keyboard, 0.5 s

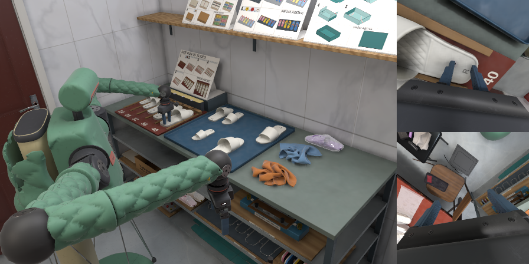R 10 768 796, 0 100 0, -23 0 97, 110. L -286 1004 1965, -3 100 -4, -59 -5 -81, 38. Base. Camera 1043, -4 49 87, 100 8 0

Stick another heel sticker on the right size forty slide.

L> d3 s3 q10
